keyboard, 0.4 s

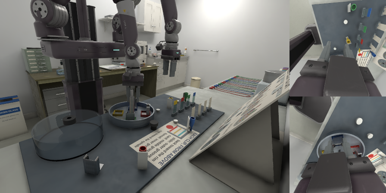R -49 243 635, 0 100 0, 100 0 0, 33. L 132 132 741, 0 100 0, 51 0 -86, 43. Base. Camera 1129, 1 34 94, 100 -3 0

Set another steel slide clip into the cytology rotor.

R> a1 f6 x3
